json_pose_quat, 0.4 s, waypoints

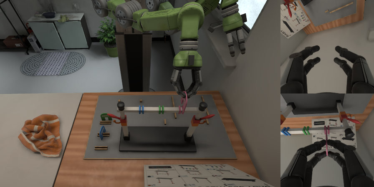R 637 229 371, 58 -1 -81, 2 100 0, 0, tips 18 -8 144, 18 6 144, -18 7 144, -18 -7 144. L 421 483 407, 44 37 -82, -87 41 -29, 40, tips 18 28 146, 18 -28 146, -18 -27 146, -18 28 146. Base. Camera 999 80 786, -66 -2 -75, -2 100 -2
{"right": {"position": [0.637, 0.229, 0.371], "rotation": [0.305, 0.009, 0.952, -0.002], "gripper": 0.000, "thumb": [0.018, -0.008, 0.144], "index": [0.018, 0.006, 0.144], "middle": [-0.018, 0.007, 0.144], "ring": [-0.018, -0.007, 0.144]}, "left": {"position": [0.421, 0.483, 0.407], "rotation": [0.302, -0.544, 0.782, 0.027], "gripper": 0.040, "thumb": [0.018, 0.028, 0.146], "index": [0.018, -0.028, 0.146], "middle": [-0.018, -0.027, 0.146], "ring": [-0.018, 0.028, 0.146]}, "base": [0.000, 0.000, 0.000]}

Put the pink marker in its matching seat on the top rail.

{"right": {"position": [0.636, 0.229, 0.361], "rotation": [0.304, 0.013, 0.952, -0.003], "thumb": [0.018, 0.003, 0.139], "index": [0.018, -0.011, 0.135], "middle": [-0.018, -0.011, 0.135], "ring": [-0.018, 0.010, 0.134]}}
